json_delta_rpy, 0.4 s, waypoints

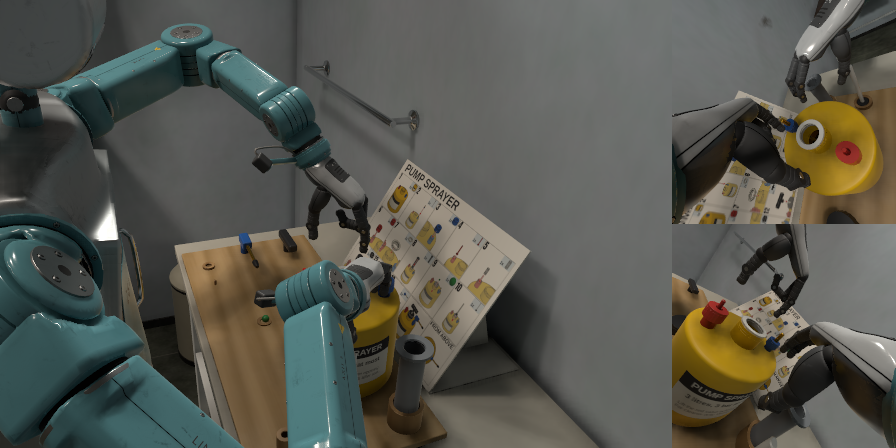R 460 -60 203, 33 25 -91, 72 55 41, 75, tips 15 2 124, 23 91 126, 7 92 125. L 473 78 250, 2 4 -100, -71 71 2, 52, tips 15 0 124, 15 -90 126, 6 -44 75. Base. Camera 143 -644 696, 36 81 -47, 92 -39 5

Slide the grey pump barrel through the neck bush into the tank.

{"right": {"position": {"x": 49.5, "y": -55.5, "z": 8.4}, "rotation": {"roll": -13.4, "pitch": 17.0, "yaw": -4.4}, "thumb": {"thumb_x": 0.0, "thumb_y": -0.3, "thumb_z": 0.0}, "index": {"index_x": 0.0, "index_y": 0.2, "index_z": 0.0}, "middle": {"middle_x": 0.0, "middle_y": 0.2, "middle_z": 0.0}}, "left": {"position": {"x": 4.4, "y": 86.8, "z": -4.7}, "rotation": {"roll": -1.2, "pitch": 0.8, "yaw": -15.7}, "grip": 0.28, "thumb": {"thumb_x": 1.1, "thumb_y": -18.1, "thumb_z": -18.1}, "index": {"index_x": 1.1, "index_y": 17.1, "index_z": -18.2}, "middle": {"middle_x": 0.0, "middle_y": 0.0, "middle_z": -0.1}}, "base": {"forward": 0.1, "left": 0.0, "turn_left": 0.0}}
